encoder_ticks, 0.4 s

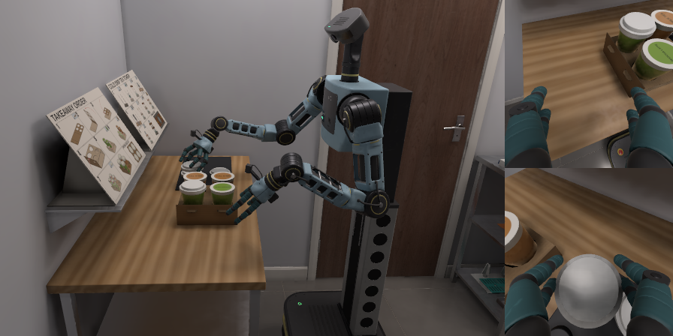R joints 31 17 -14 78 42 -64 62, 656 -181 113, 58 41 -71, 58 -82 0, 69, tips 18 -43 131, 19 42 131, -19 53 130, -19 -54 129. L joints -14 12 20 133 37 -81 67, 449 292 150, 67 -24 -71, -34 -94 0, 112, tips 19 66 131, 19 -66 131, -19 -66 131, -19 66 131. Torso joints 794. Base. Camera 488 1390 717, -6 -93 -37, -100 6 2
2397,2246,1887,2932,2531,1325,2756,69,18,-43,131,19,42,131,-19,53,130,-19,-54,129,1890,2179,2278,3562,2475,1126,2805,112,19,66,131,19,-66,131,-19,-66,131,-19,66,131,794,0,0,2048

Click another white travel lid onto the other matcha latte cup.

2352,2249,1864,3182,2489,1182,2898,69,18,-43,131,19,43,131,-19,22,129,-19,-22,128,1890,2179,2278,3562,2474,1126,2806,112,19,66,132,19,-66,131,-19,-66,131,-19,66,131,794,0,0,2048
